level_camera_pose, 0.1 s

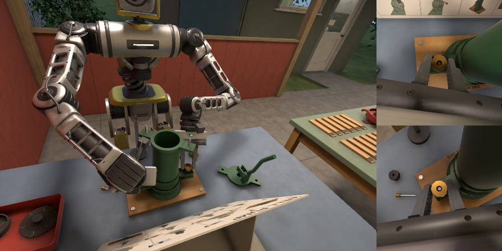R -100 485 373, -3 81 58, 100 0 5, 27. L 53 484 437, 5 82 -57, -100 0 -9, 27. Base. Camera 570, 6 58 81, 99 -11 0
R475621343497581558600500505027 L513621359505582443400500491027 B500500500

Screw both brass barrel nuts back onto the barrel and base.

R475621343497582558600500506000 L513621359506582443400500491000
